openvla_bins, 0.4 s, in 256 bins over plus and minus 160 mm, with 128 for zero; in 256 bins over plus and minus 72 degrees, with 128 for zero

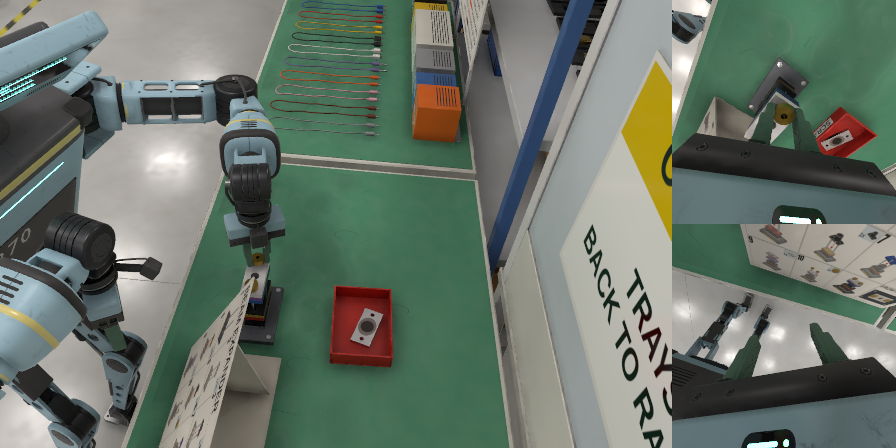R -372 170 941, -4 70 71, 40 66 -63, 70. L -164 71 1168, -4 71 71, 95 -20 25, 25. Base. Camera 1041, 4 -71 -71

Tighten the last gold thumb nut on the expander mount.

128 128 128 128 128 128 162 128 128 128 124 192 192 47 128 128 128
